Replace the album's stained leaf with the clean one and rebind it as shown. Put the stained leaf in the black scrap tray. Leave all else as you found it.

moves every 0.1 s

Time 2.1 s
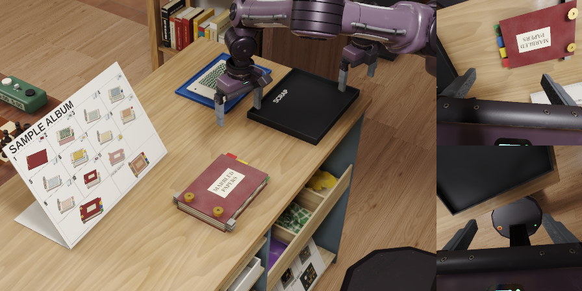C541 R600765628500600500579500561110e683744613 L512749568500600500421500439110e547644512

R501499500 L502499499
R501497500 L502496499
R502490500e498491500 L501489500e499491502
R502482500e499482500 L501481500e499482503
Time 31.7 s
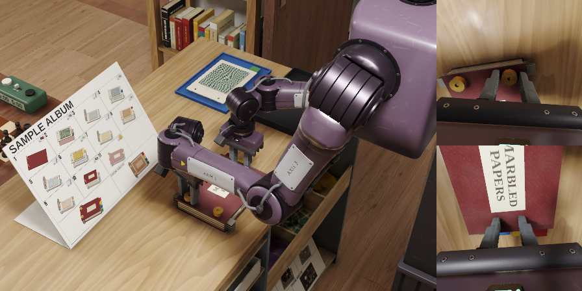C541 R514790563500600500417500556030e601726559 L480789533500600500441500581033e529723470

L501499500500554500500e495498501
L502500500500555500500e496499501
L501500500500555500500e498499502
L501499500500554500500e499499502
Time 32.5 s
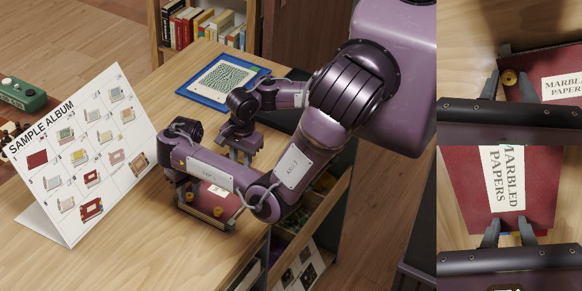C541 R514790563500600500417500556030e601726559 L480789533500600500578500563033e528723470

hold
hold
L501499500500500500467
hold
hold
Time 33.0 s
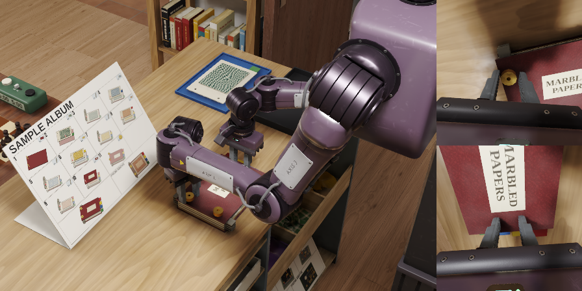C541 R514790563500600500417500556030e601726559 L480789533500600500579500562025e528723470

hold
L501500500
hold
L501500500500496500500
L501499500500477500500
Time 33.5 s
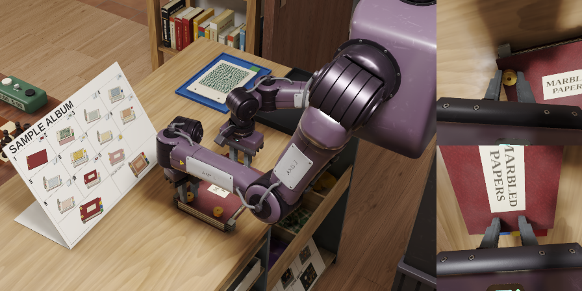C541 R514790563500600500417500556030e601726559 L480789533500600500577500564023e528723470

L501499500500456501500
L501499500500447501500
L501499500500445500500
L501499500500445500500
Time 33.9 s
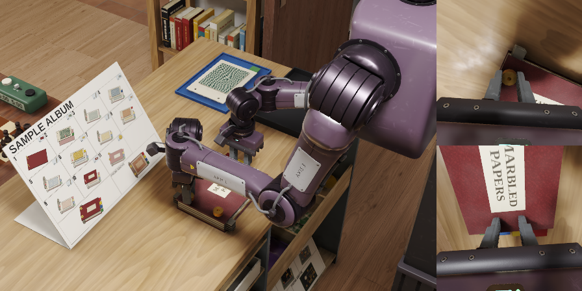C541 R514790563500600500417500556030e601726559 L480789533500600500514500599023e535725470

L501499500500445500500
L501499500500445500500
L501499500500445500500
L501499500500445500500
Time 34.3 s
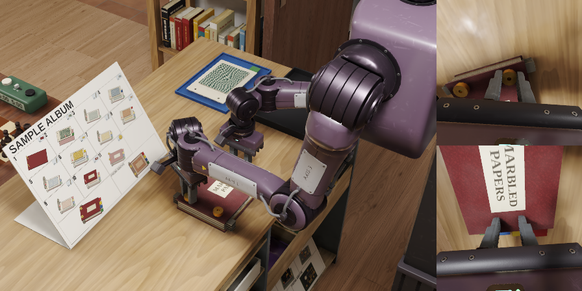C541 R514790563500600500417500556030e601726559 L480789533500600500444500583023e541727469

L501499500500445500500
L501499500500446500500
L501499500500446500500
L501499500500446500500
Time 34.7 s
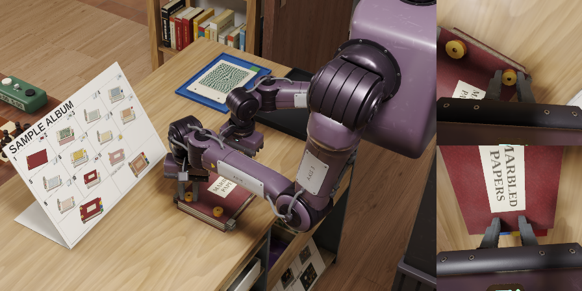C541 R514790563500600500417500556030e601726559 L480789533500600500401500514023e543727469

L501499500500446500500
L501499500500445500500
L501499500500445500500
L501499500500446500500
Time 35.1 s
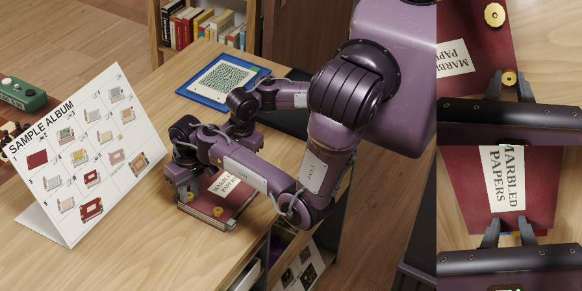C541 R514790563500600500417500556030e601726559 L480789533500600500423500436023e544727470

L501499500500446500500
L501499500500446500500
L501499500500446500500e496497515
L501499500500446500500
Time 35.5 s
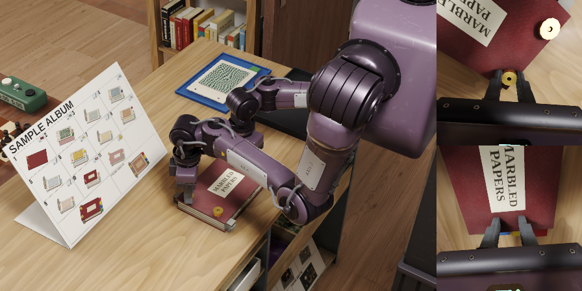C541 R514790563500600500417500556030e601726559 L480789533500600500506500400023e544726474

L501500500500445500500
L501500500500446500500
L501499500500446500500
L501499500500446500500e499496513
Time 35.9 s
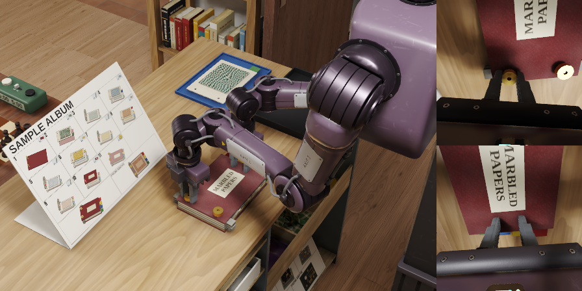C541 R514790563500600500417500556030e601727559 L480789533500600500571500429023e543725481

L501499500500445500500e499498505
L501499500500445500500e499499502
L501499500500446500500e499500501
L501499500500446500500e499500500
